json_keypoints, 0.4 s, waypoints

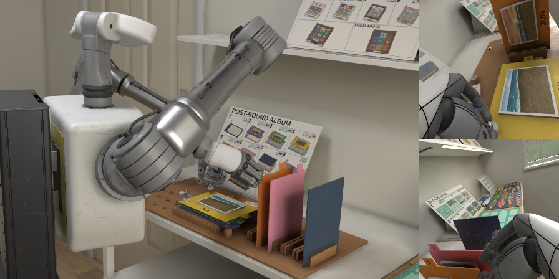R 483 68 225, 74 20 -65, 29 -95 5, 13, tips 16 36 134, 25 65 135, 6 65 135, -11 66 132. L 517 399 76, -13 -17 -98, -79 61 0, 4, tips 17 -37 123, 19 -65 124, 7 -49 67, -11 -47 61. Base. Camera -233 -1168 697, 41 87 -26, 91 -42 3
{"right": {"points": [394.8, 44.7, 302.2, 478.5, 83.7, 223.9, 488.1, 52.7, 225.4], "thumb": [16.2, 36.2, 134.2], "index": [25.2, 65.2, 135.3], "middle": [6.0, 64.8, 134.8], "ring": [-10.9, 65.8, 131.5]}, "left": {"points": [532.5, 419.6, 193.4, 507.2, 406.6, 76.2, 526.4, 391.8, 76.1], "thumb": [17.4, -36.7, 122.6], "index": [18.8, -65.5, 124.2], "middle": [7.1, -49.0, 67.5], "ring": [-11.1, -46.7, 60.6]}, "base": [0.0, 0.0, 0.000]}

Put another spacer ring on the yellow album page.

{"right": {"points": [394.9, 44.6, 302.0, 478.6, 83.7, 223.8, 488.3, 52.5, 225.3], "thumb": [16.1, 36.2, 134.3], "middle": [6.0, 64.3, 135.5]}, "left": {"points": [532.5, 420.5, 182.4, 508.8, 406.3, 65.2, 524.7, 394.1, 65.2], "thumb": [17.7, -42.1, 120.8], "index": [19.6, -59.6, 121.5], "middle": [7.1, -49.0, 67.4], "ring": [-11.0, -46.7, 60.6]}, "base": [-0.1, 0.0, 0.000]}
